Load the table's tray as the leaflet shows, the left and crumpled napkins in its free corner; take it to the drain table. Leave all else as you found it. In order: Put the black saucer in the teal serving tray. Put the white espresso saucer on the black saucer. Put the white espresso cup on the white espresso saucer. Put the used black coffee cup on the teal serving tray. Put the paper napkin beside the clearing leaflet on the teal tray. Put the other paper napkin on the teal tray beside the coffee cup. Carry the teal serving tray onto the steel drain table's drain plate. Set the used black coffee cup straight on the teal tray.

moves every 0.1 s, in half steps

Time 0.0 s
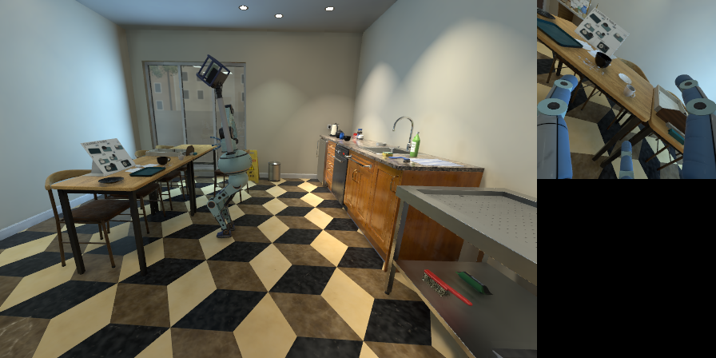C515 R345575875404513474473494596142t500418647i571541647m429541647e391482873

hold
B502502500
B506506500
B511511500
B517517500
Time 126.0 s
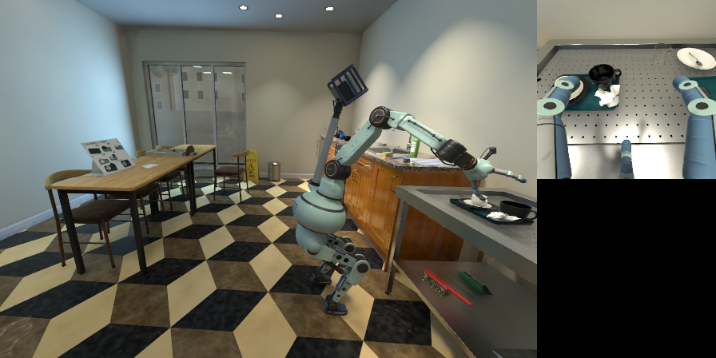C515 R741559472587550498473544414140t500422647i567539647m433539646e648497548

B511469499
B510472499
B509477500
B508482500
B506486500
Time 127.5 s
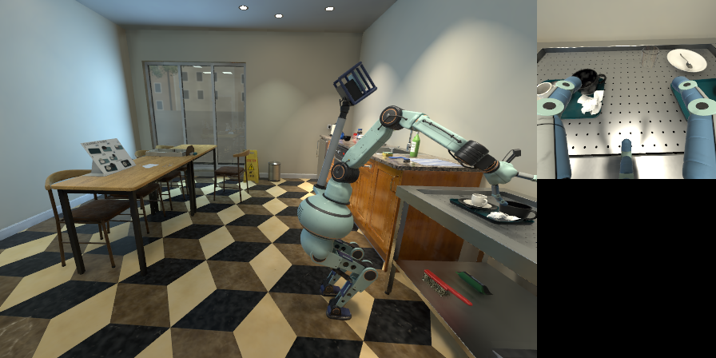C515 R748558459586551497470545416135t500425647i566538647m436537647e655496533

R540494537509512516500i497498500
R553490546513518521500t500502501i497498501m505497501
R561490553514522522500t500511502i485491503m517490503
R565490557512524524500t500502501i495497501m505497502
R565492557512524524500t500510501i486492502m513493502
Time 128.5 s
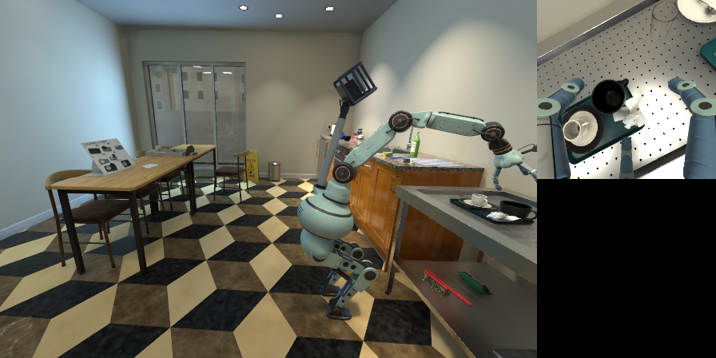C515 R780561489554582481423538448129t500427646i563536646m437536647e670501545

R560566551504528517500
R555572545505524515500
R545568537505520512500
R535558528502516509500
R524544519501510507500
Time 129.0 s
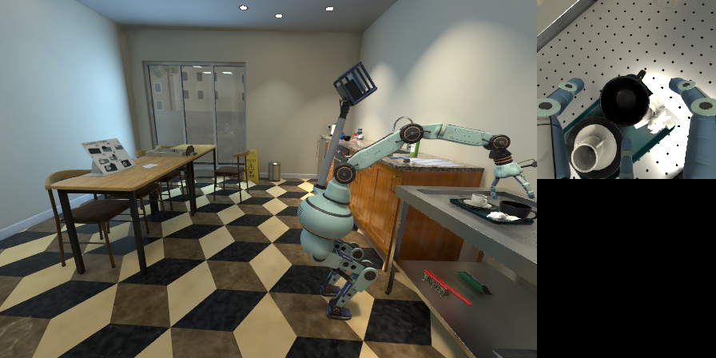C515 R792578499539589475411529465130t500427646i563536646m437536647e685515546

R513530509501506504500
R507516505
hold
R500500500
hold
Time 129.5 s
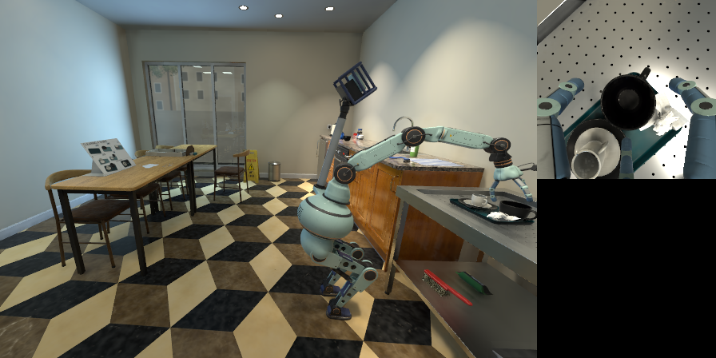C515 R793581500537589475410528467130t500427646i563536646m437536647e688519546

hold
R498514501
R498528501
R501536502
R503538500t500504500i496498500m503498500
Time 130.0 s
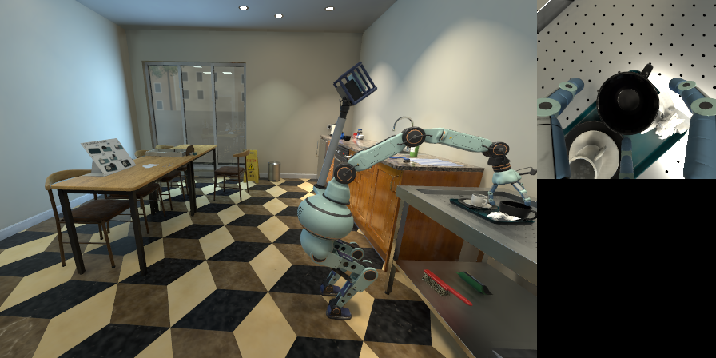C515 R793587500537589475410528467130t500427646i563536646m437536647e688519547

R505540496t500506501i493496502m505497501
R506540495t500503500i497499500m503498500
R506532495t500505501i493496501m506496501
R504524499t500499499i501501499m500500499
R502512499t500504501i493496501m507496501
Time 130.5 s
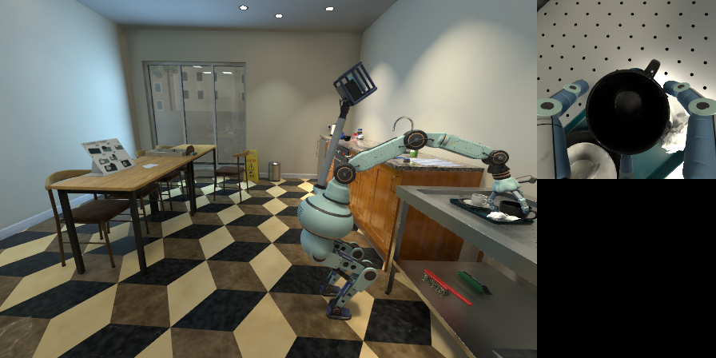C515 R794596499537589475410528467117t500433647i557533647m443533647e691523546

R500504500t500498499i503502499m497502499
Rt500498500i503502500
Rt500504499i497498499m503498499
Rt500513500i490495500m509495500
Ri490494500m510494500
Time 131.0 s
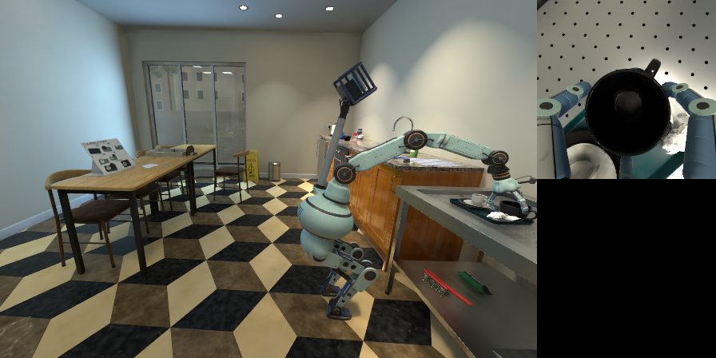C515 R794596499537589475410529467104t500440646i552530647m448530647e691523546

Rt500510500i490494500m510494500
Rt500498500i497498500m503498500
Rt500504501i488493500m511494500
Rt500511501i480488499m518489499
Rt500515500i479487498m520489499
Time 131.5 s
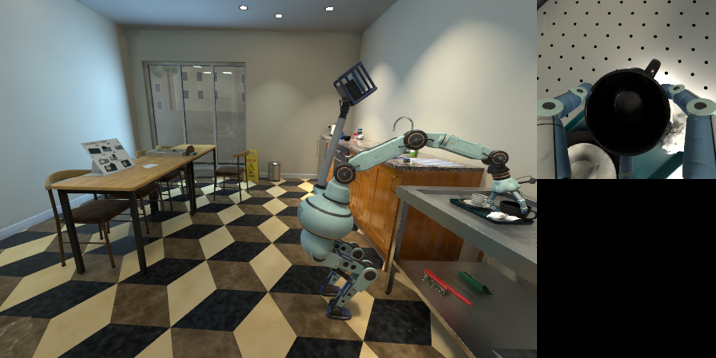C515 R794596499537589475410529467100t500441647i549529647m450528647e691523546

hold
hold
R494496502500498500500
R488494505500496500500
R488498505500496500500
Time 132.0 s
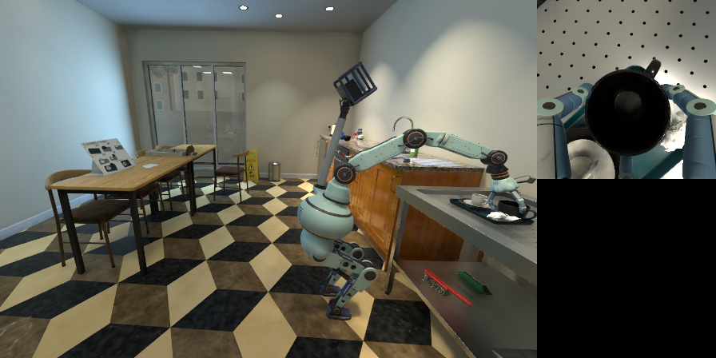C515 R793596500538589476411528466099t500441647i549529647m450528647e690521546

R491502505500496500500t500510500i486490499m515492499
Rt500503500i495496500m505497500
Rt500499500i501501500m499501500
Rt500497500i503502500m497502500
Rt500495500i504503500m496503500
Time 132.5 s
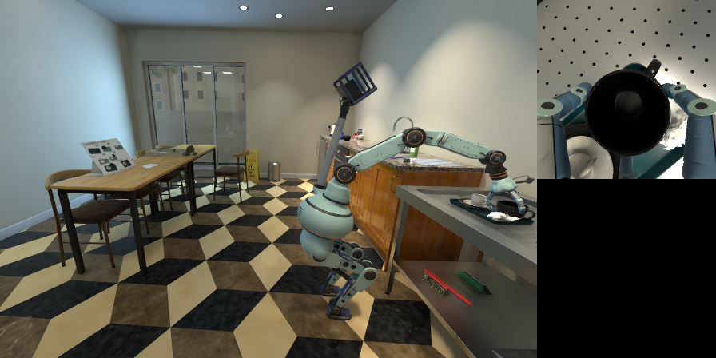C515 R792596501538589476411529464103t500439647i551530647m449529647e689520546

Rt500491500i509505500m491505500
Rt500493500i507504500m493504500
Rt500496500i505502500
hold
Rt500501500
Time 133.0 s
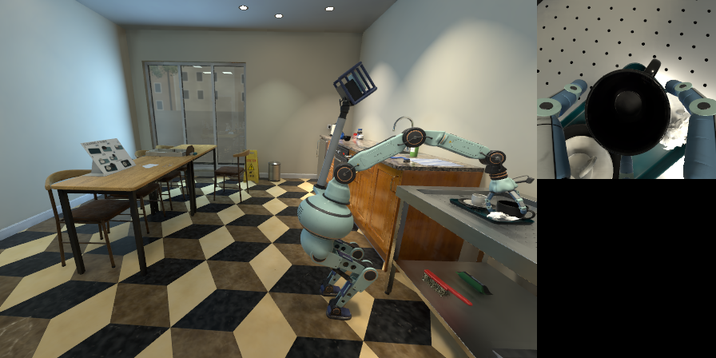C515 R792596501538589476411529464120t500431647i559534647m441534647e689520546

hold
hold
hold
R496486501t500497500i503502500m497502500
R494468502
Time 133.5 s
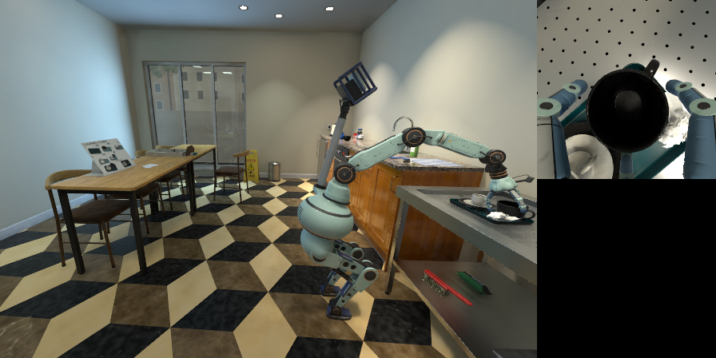C515 R792594501538589476411528464123t500431647i560535647m440535647e688519546

R491456505
R492450507
R487450509499500498500
R481450511t500497500i503501500m498501500
R467450520499500498500
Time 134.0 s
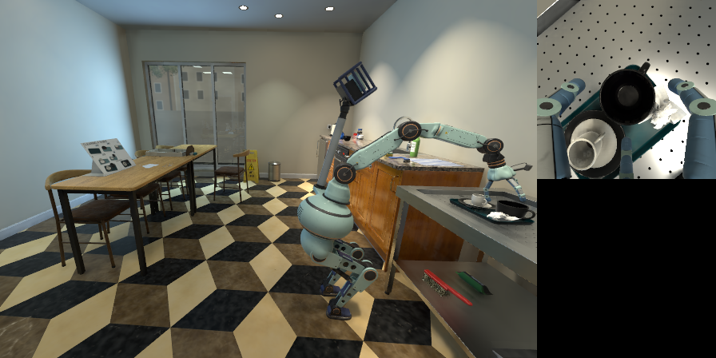C515 R788582503539589476411529464127t500429647i562536647m438536647e683512549

R455448528497500497500
R442444534496500495500
R436444536496500495500
R441448535498500494500
R451456532499500496500
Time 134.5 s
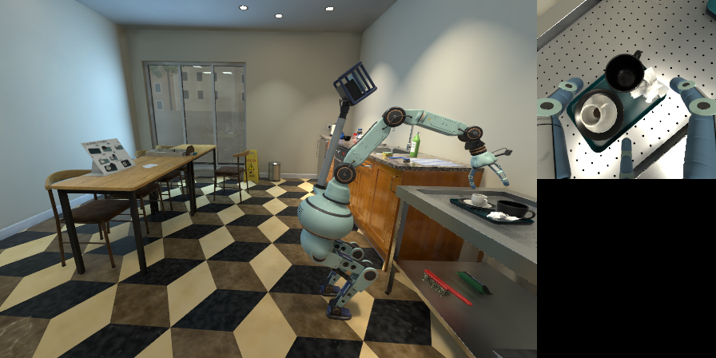C515 R773566512544585473413533463132t500426647i564537647m436537647e666496557

R466470522499500498500
R479480513
R490490506500500500500
hold
hold
